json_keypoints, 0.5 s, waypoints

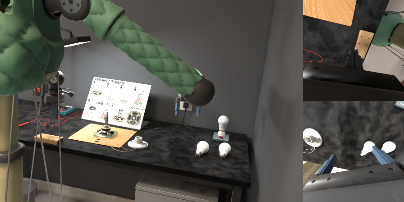R 672 -611 200, 0 0 -100, 47 -88 0, 110. L 501 78 127, 0 0 -100, -100 2 0, 1. Base. Camera -1024 -777 659, 95 21 -23, 23 -97 8
{"right": {"points": [672.0, -610.7, 320.1, 641.6, -553.4, 200.0, 702.4, -668.3, 200.2]}, "left": {"points": [501.9, 77.7, 246.6, 491.1, 78.0, 126.7, 511.8, 77.6, 126.6]}, "base": [0.0, 0.0, 0.000]}

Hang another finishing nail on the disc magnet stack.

{"right": {"points": [671.9, -610.6, 320.3, 641.6, -553.3, 200.2, 702.5, -668.2, 200.4]}, "left": {"points": [585.5, -94.6, 247.3, 575.8, -93.1, 127.2, 595.8, -93.5, 127.3]}, "base": [0.0, 0.1, 0.001]}
